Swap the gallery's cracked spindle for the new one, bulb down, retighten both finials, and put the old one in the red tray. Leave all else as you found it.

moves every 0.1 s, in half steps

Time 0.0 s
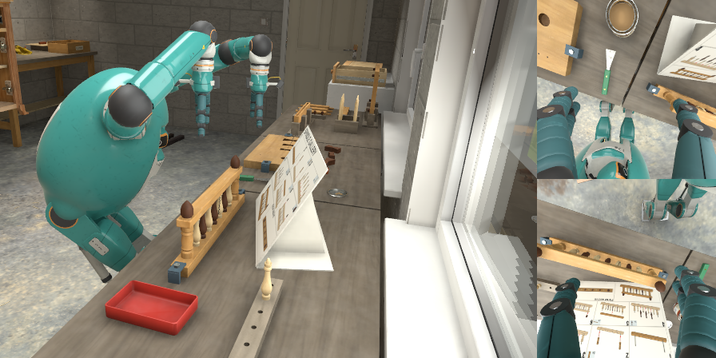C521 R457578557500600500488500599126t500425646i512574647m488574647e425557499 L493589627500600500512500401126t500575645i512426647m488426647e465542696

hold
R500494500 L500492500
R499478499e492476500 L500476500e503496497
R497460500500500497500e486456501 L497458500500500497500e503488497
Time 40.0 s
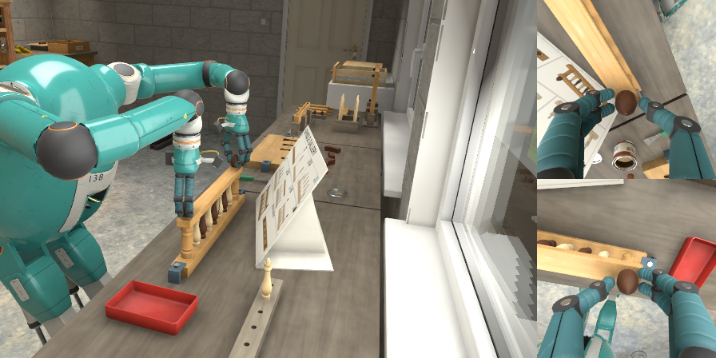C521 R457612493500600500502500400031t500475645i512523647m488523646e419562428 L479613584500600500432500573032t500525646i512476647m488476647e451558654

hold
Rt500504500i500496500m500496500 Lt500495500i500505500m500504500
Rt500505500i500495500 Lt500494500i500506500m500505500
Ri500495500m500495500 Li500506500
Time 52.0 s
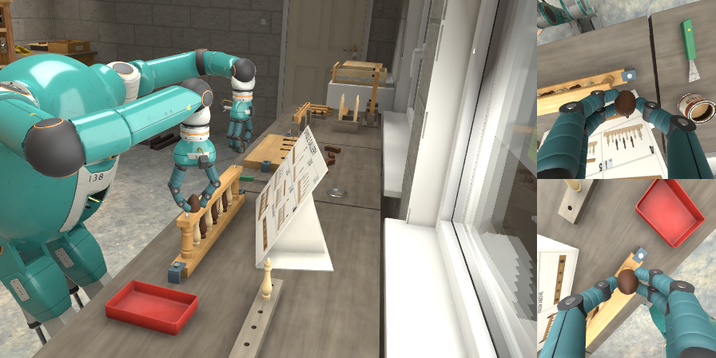C521 R464604480499600500408500462020t500481645i512519646m488517646e416560425 L483605599500600500556500583020t500519645i512482646m488482646e441549662

R547520406500558498500 L530502602502586500500
R537550429500556500500 L530506602502586500500
R525580456498556500500e489528493 L529510600502588500500
R512602479498548498500e494538496 L524538582502590500500
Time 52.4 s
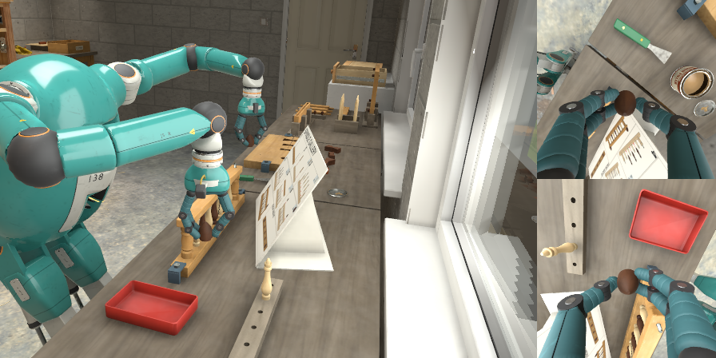C521 R472615464499600500400499505020t500481645i512519646m488517646e411563422 L490607621500600500595500532020t500519645i512482646m488482646e431546669

R504608494500536498500e494546498 L518572559500588500500
R498602500500520500500e496546502 L510598533500570500500
R500588500500508498500 L505606512502548500500
R500570500 L500606502502526500500
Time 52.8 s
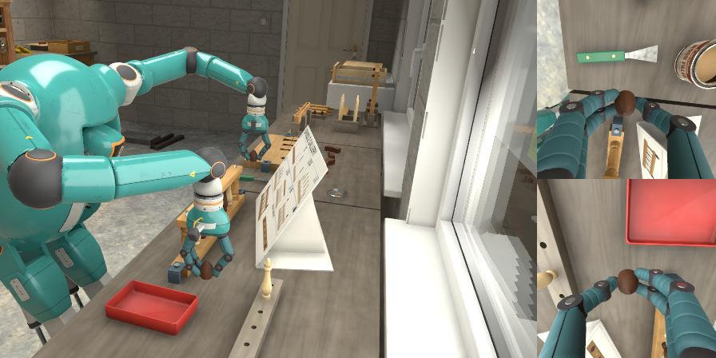C521 R473637463500600500403500523020t500481645i512519646m488517646e410573422 L492626630500600500598500481020t500519645i512482646m488482646e431551670

R500552502 L500598498e516530495
R500534502 L500576500
R498524500 L500556500
R500512500 L500540500
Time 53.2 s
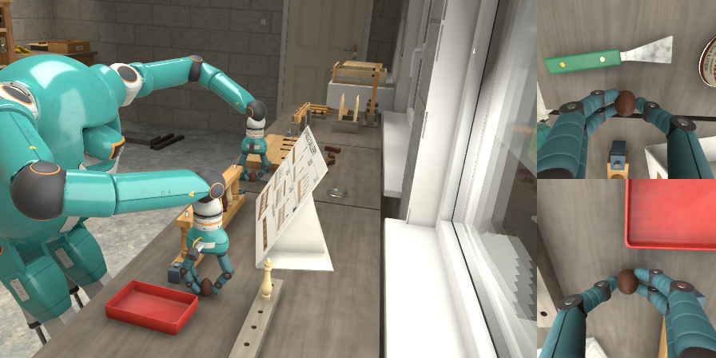C521 R473645463500600500403500523020t500481645i512519646m488517646e410577423 L492644630500600500597500477020t500519645i512482646m488482646e434557669

R500504500 L500526498
L500512500
hold
hold
R500502500 L500502500
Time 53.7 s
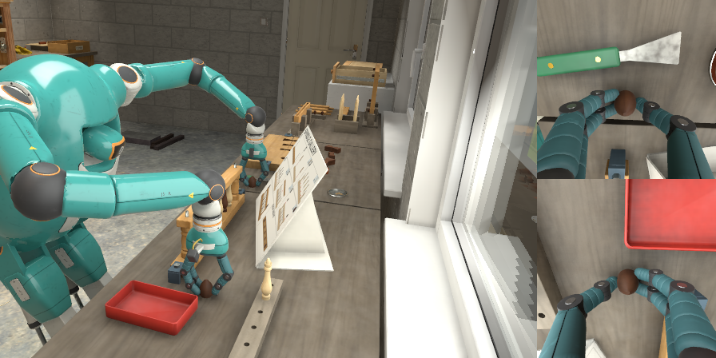C521 R473646463501600500403501523020t500481645i512519646m488517646e410578423 L492648630500600500597500477020t500519645i512482646m488482646e435559669

R500504500 L500504500
hold
R500504500
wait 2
R500500500
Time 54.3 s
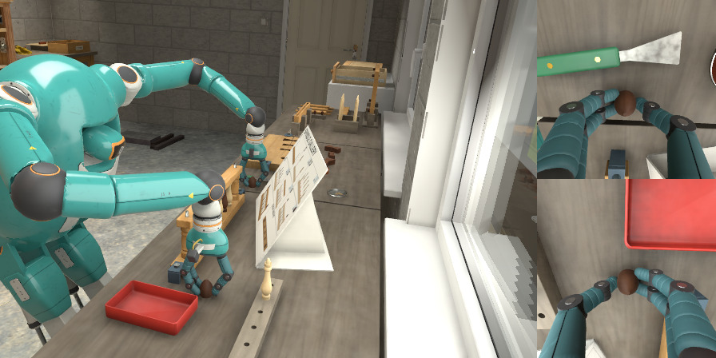C521 R473646463501600500403501523019t500481645i512519646m488517646e410578423 L492648630500600500597500477020t500519645i512482646m488482646e435559669

hold
hold
hold
R500502500t500509496i500492497m500494498 Lt500490497i500507498m500507498
R500504500t500502500i500499500m500499500 Lt500498500i500501500m500501500
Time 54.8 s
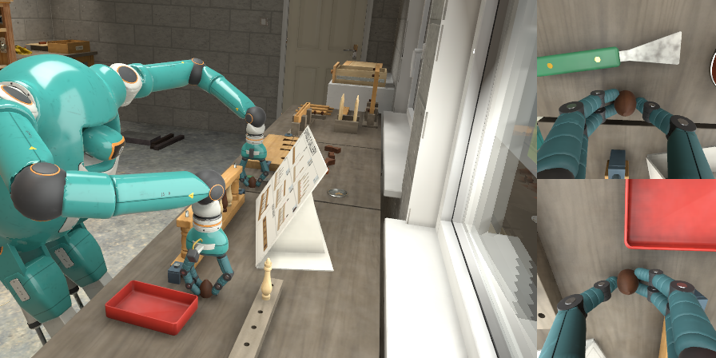C521 R473646463501600500403501523020t500481645i512519646m488517646e410578423 L492648630500600500597500477020t500520645i512482646m488482646e435559669

Rt500499500i500501500m500501500 Lt500501500i500499500m500499500
R500504500t500498500i500503500m500503500 Lt500502500i500498500m500498500
Rt500497500i500504500m500504500 Lt500503500i500497500m500497500
R502500500t500494500i500506500m500506500 L502500500t500506500i500493500m500493500
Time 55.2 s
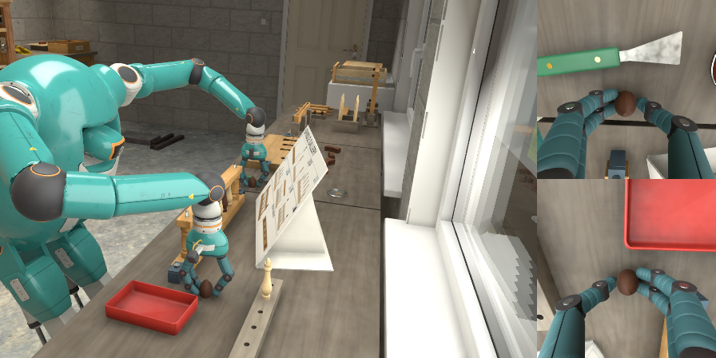C521 R473647463500600500403500523025t500478645i512522647m488520646e410578423 L492648630500600500597500477026t500522646i512480647m488480647e435559669

R500484500t500492500i500507500m500508500 L500484500t500513500i500487500m500487500
R500466500 L500462500t500510500i500489500m500489500
R500444500t500496500m500505500 L500434500
R500430500 L500410498
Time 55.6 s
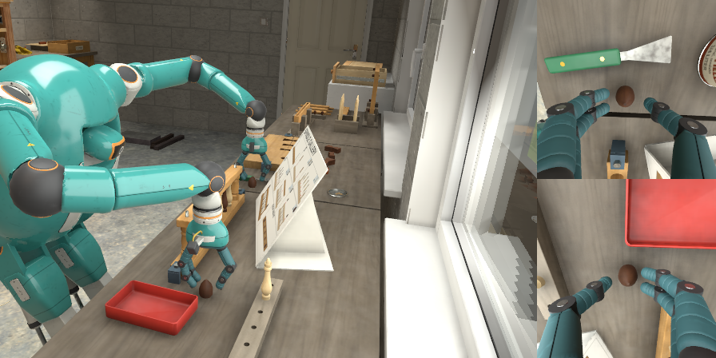C521 R473640463501600500403501523040t500471645i512528647m488528646e410575422 L492640630500600500597500477048t500533646i512468647m488468647e434555669

R500418500 L500388498
R500416500500504502500 L498374496
R502432500500530502500 L492374478
R500456500500560500500 L487390453
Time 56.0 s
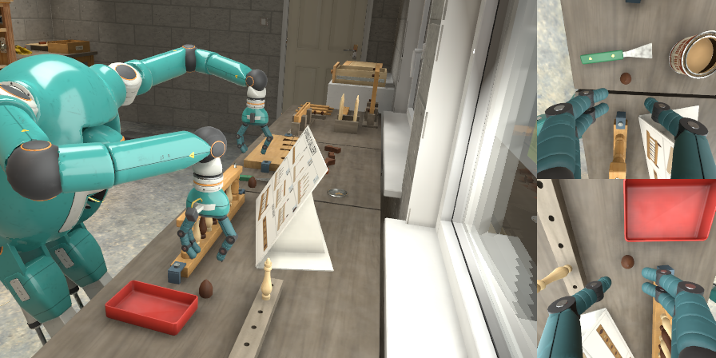C521 R473624463500600500404500527041t500470645i512529647m488529646e411568421 L492617629500600500597500478050t500534646i512467647m488467647e430547670

R500472498500580500500e502484500 L478428417
R500480500500590500500e502486500 L472466388
R502482500500594500500 L469490374e559514462
R502482500500594500500 L469500372498500500500
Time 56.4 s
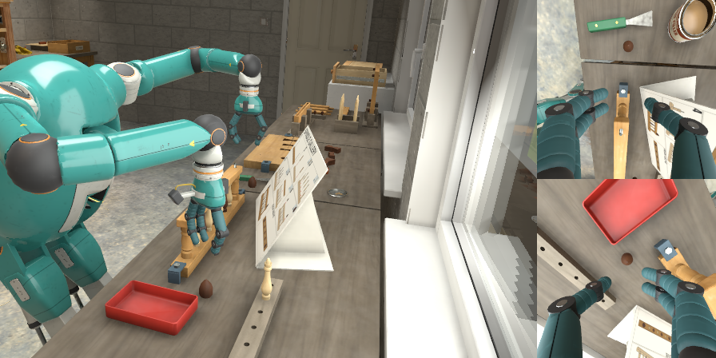C521 R473617463500600500444500583041t500470645i512529647m488529646e411565421 L486603606500600501597500477050t500534646i512467647m488467647e439548664

R500480500500594500500 L468502370
R498484500502596500500 L466506370
R502480500500596498500 L469500372
R500480500500594500500 L469502372e569514405
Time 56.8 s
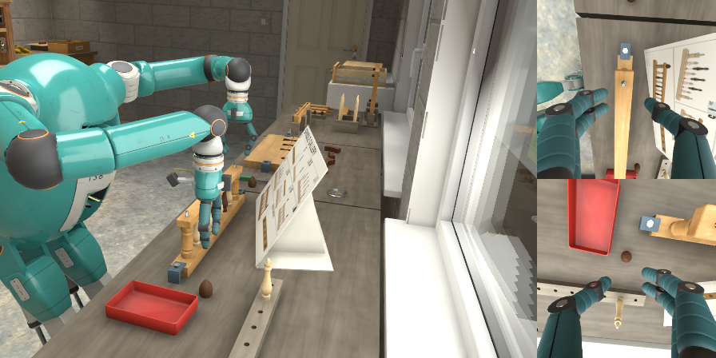C521 R473613463501600500512500599041t500470645i512529647m488529646e411563422 L479603577500600500597500477050t500534646i512467647m488467647e455553648

R500480500500594500500e502492500 L466502370e562508395
R500482498500596500500e500488500 L467502372e556510386
R502478498500596498500e500486500 L469508376e544510386
R498484500502594500500e500494500 L472528388
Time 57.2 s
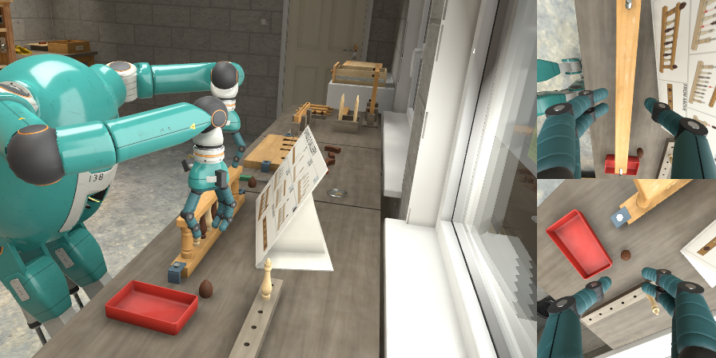C521 R473609463500600499575500567041t500470645i512529647m488529646e412562422 L471605549500600501597500477050t500534646i512467647m488467647e467556624

R500480502502594500500e500492500 L482548421
R500482500500594500500e502490502 L491566461
R500482500500594500500 L495566488
R502480502500588500500 L500546498
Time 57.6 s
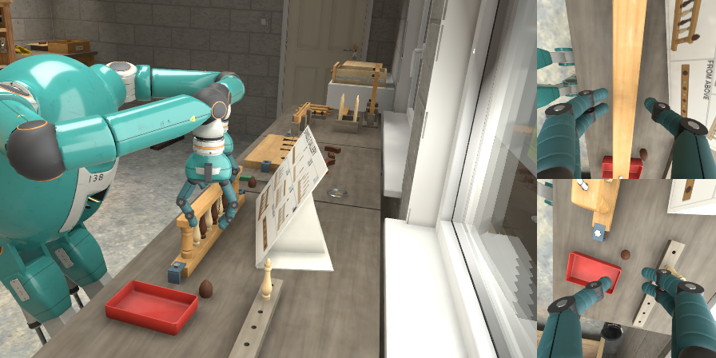C521 R473604463500600500600500502041t500470645i512529647m488529646e412560422 L468617538500600500597500477050t500534646i512467647m488467647e469562613

R500490500500556500500 L500526500
L500508500
hold
R500500500500500500500
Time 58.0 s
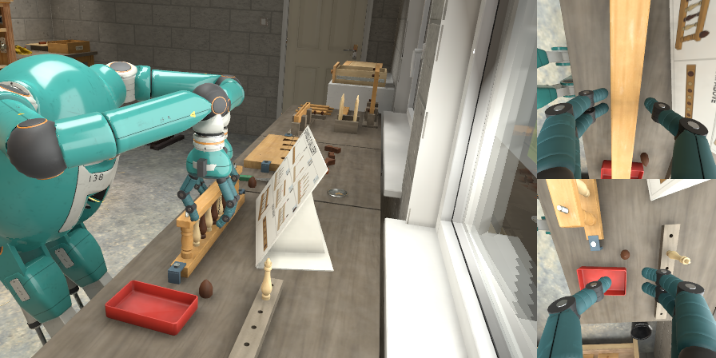C521 R473603463500600500597500477041t500470645i512529647m488529646e412559422 L468620538500600500597500477050t500534646i512467647m488467647e469564614

hold
Lt500495500i500504500m500504500
Lt500488500i500512500m500512500
Lt500487500i500512500m500512500
Lt500496499i500502499m500503499
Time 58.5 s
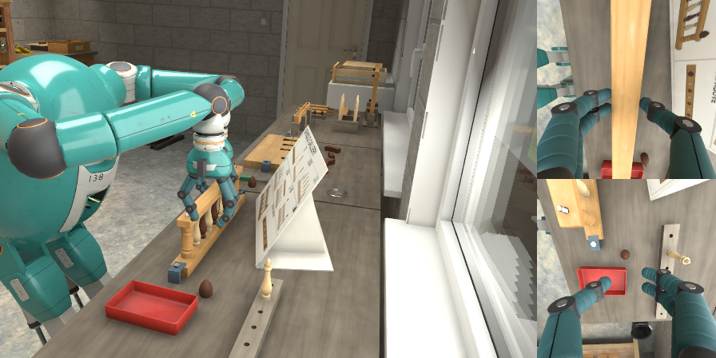C521 R473603463500600500597500477041t500470645i512529647m488529646e412559422 L468620538500600500597500477036t500527646i512473647m488473647e469564614

Lt500491496i500507497m500507497
Lt500480491i500516494m500516494
Lt500473487i500522492m500522492
Lt500475489i500521493
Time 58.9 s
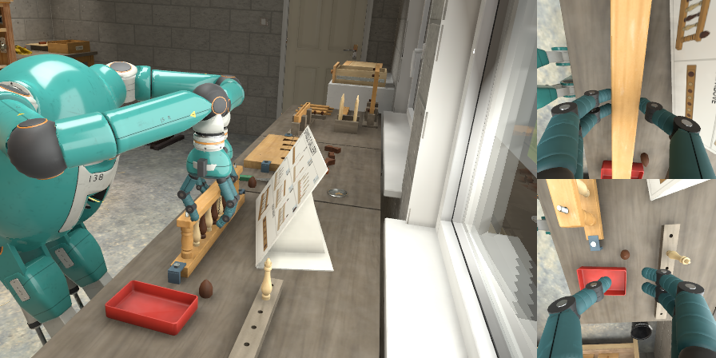C521 R473603463500600500597500477041t500470645i512529647m488529646e412559422 L468620538500600500597500477030t500522644i512475646m488475646e469564614

Lt500474488i500523492m500523492
Lt500474489
hold
Rt500504500i500496500m500497500
Rm500496500 L500488500
Rt500501500i500499500m500499500 L500474500
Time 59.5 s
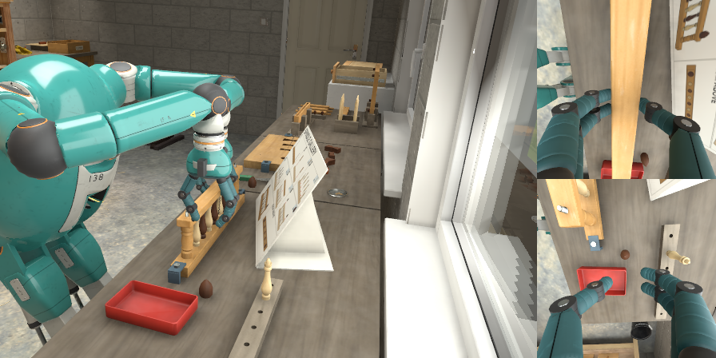C521 R473603463500600500597500477036t500473645i512526647m488527646e412559422 L468619538500600500597500477030t500522644i512475646m488475646e469564614

Rt500504499i500497499m500497500 L500462500
Rt500501500i500499500 L500454500
Rt500505499i500496499m500497500 L500454500
Rt500511497i500492498m500493498 L500456502
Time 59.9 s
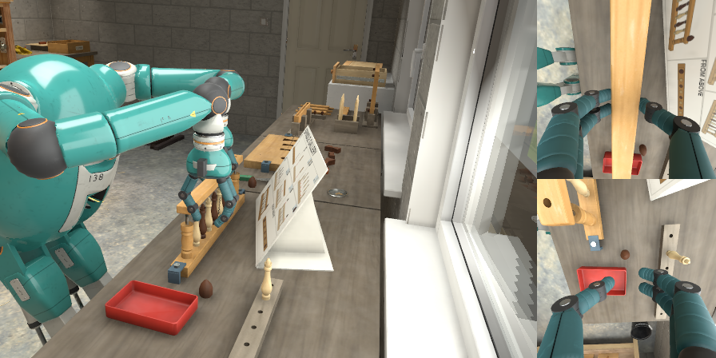C521 R473603463500600500597500477032t500475645i512524646m488524646e412559422 L468610538500600500597500477030t500522644i512475646m488475646e469559613

Rt500499500i500500501m500500501 L495464520
R496500504t500496501 L491474541
R482498527i500504501m500503501 L487484567
R464494553 L484490585
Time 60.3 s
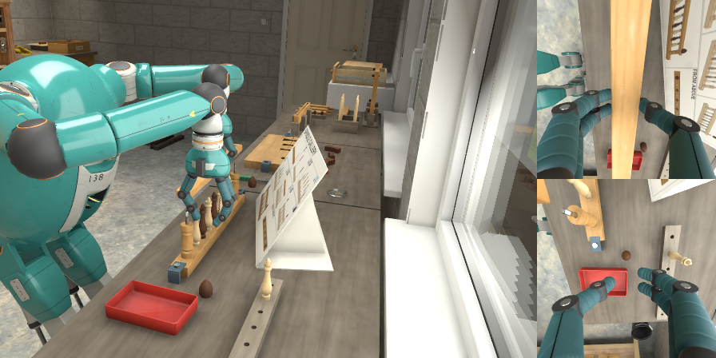C521 R472603464500600500597500477030t500476645i512523647m488523647e412559422 L467605544501600500597499477030t500522644i512475646m488475646e468556622

R448492578 L481494594
R439490593 L481494594
R450490606e536494529 L481494594
R468492615502500502500e556490552 L483494594
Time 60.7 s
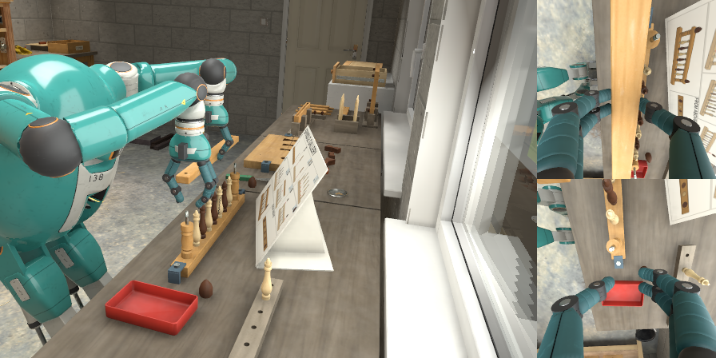C521 R461601482501600499597499477032t500475645i512524646m488524646e417559426 L463603565501600500597499477030t500522644i512475646m488475646e459553642

R495496619e565478567 L483494594
R515498619e570478583 L483492594
R525498619 L481492594
R527498620 L481492592
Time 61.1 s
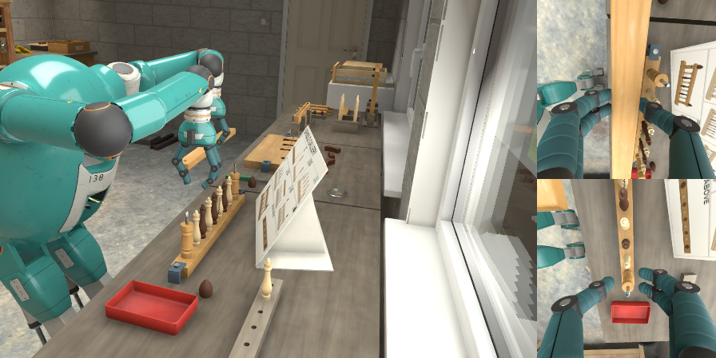C521 R462600511500600500597500477032t500475645i512524646m488524646e432555444 L459602588500600499597500477030t500522644i512475646m488475646e442548662

R529496620 L482492588
R527498618500500498500 L484494581
R524502613 L487494567
R524506605 L490496551
